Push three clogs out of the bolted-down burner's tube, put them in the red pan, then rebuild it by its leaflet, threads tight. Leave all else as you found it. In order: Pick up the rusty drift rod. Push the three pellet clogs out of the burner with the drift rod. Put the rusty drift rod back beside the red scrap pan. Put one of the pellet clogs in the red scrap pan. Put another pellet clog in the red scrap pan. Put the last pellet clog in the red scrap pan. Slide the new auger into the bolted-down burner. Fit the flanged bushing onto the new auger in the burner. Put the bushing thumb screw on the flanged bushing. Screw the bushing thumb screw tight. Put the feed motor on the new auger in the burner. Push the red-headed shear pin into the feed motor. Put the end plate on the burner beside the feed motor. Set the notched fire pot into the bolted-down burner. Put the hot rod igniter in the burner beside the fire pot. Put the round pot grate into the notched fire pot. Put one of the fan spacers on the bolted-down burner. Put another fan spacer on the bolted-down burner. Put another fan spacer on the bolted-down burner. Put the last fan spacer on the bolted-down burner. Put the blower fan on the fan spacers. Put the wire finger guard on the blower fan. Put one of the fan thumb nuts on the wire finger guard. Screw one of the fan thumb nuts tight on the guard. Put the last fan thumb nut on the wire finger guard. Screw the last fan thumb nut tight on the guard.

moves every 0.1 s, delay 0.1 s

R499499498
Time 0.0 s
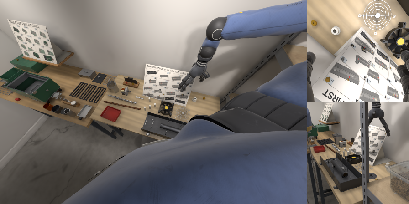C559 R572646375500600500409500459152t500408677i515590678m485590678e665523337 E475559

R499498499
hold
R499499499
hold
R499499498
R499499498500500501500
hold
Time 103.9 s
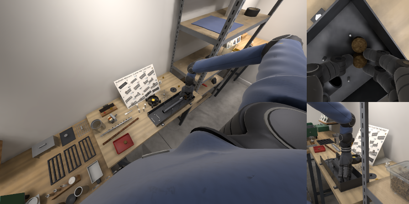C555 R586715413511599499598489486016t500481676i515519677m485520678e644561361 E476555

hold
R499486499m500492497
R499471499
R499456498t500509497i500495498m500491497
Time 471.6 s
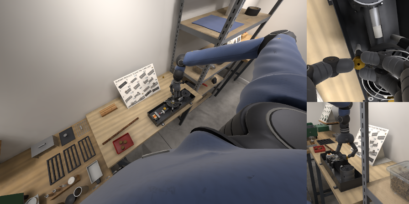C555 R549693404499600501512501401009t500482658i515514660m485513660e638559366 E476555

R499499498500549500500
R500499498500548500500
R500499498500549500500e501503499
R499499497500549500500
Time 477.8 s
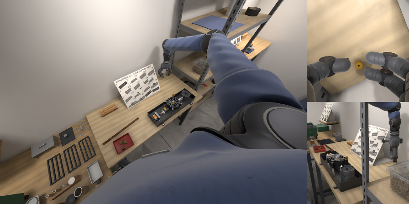C555 R534702488499600504401499489023t500477659i515522660m485522660e577569393 E476555

R496504523502484499500
R497501513502491499500
hold
hold
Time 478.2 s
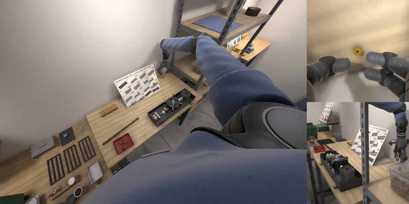C555 R533703495499600505403500474023t500477659i515522660m485522660e567571394 E476555

hold
hold
R499499498500500500500
R499504498
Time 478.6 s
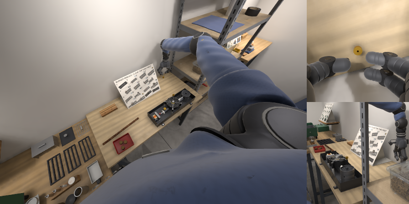C555 R533703495499600505403500474023t500477659i515522660m485522660e567571394 E476555

R500512497
R501519497
R500523497
R500521497
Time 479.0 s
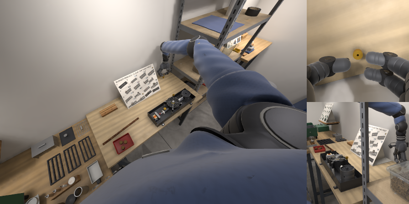C555 R533710495499600505403500474023t500477659i515522660m485522660e564575394 E476555

R500518497
R500511497
R500504497
hold
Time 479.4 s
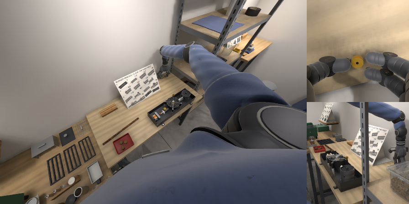C555 R533717495499600505403500474023t500477659i515522660m485522660e559582393 E476555

hold
Rt500505499i500496500m500496500
Ri500495500m500495500
hold
Rt500503500i500495500m500495500
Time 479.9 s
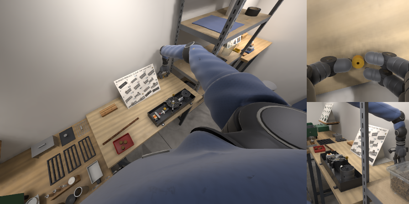C555 R533717495499600505403500474016t500480658i515518660m485519660e559582393 E476555

Rt500503500i500495500m500495500
Ri500495500
Rt500498500i500501500m500495500
Ri500501499m500495500
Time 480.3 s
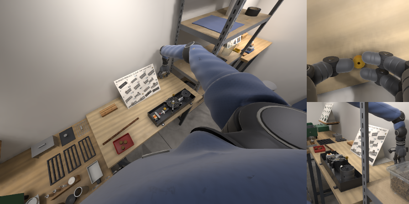C555 R533717495499600505403500474010t500482659i515515661m485514660e559582393 E476555

hold
Rm500495500
Rt500503499i500498499m500500499
Rt500504498i500497499m500500499
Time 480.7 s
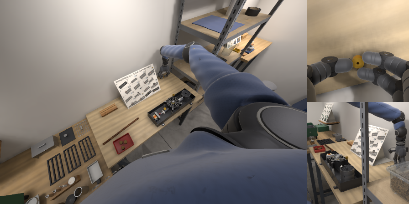C555 R533717495499600505403500474010t500480659i515516660m485509660e559582393 E476555

hold
Rt500503499m500499499
Rt500503499i500497499m500498499
hold
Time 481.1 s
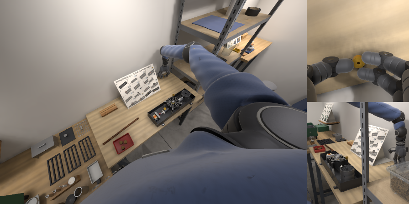C555 R533717495499600505403500474008t500482658i515515660m485510659e559582393 E476555

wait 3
R500499495
hold
Ri500496499
hold
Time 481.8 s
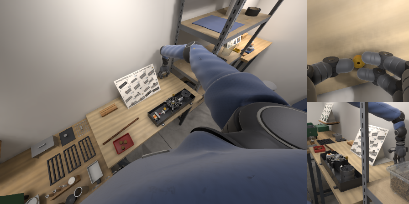C555 R533717495499600505403500474008t500482658i515515660m485510659e560582393 E476555

hold
R501491494500495500500i500496498
R501485492500488500500t500504499m500498500
R502483489500479500500i500495498e512482502
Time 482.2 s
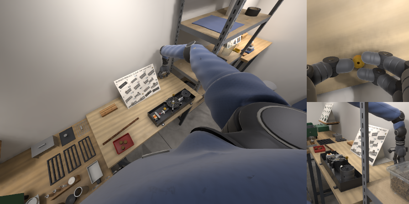C555 R533715494499600505405500469007t500482658i515515660m485509659e565578393 E476555

R502486485500471500500t500505498i500495497m500497499
R502486483500466500500i500494497m500496499
R503487482500464500500t500506497i500493496m500496498
R502487482499463500500e511489499
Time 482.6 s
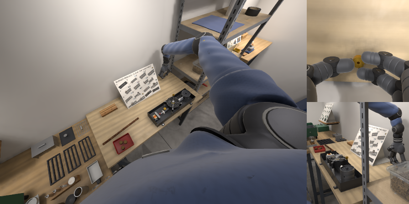C555 R534710489497600505427501431007t500483658i515515660m485509659e574567394 E476555

R503488480499463500500e514495498
R502488477499463500500e515495498
R503487475500464500500e518491497
R503487473500464500500e518491497
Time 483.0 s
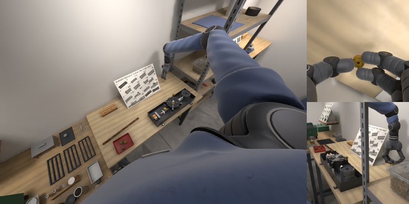C555 R535705480495600502474501403006t500483658i515515660m485508659e584561392 E476555

R503487470499463500500e518493496
R502487468499463500500e519494495
R503488466499464500500i500492495m500499500e519491494
R503488464499464500500e520494494
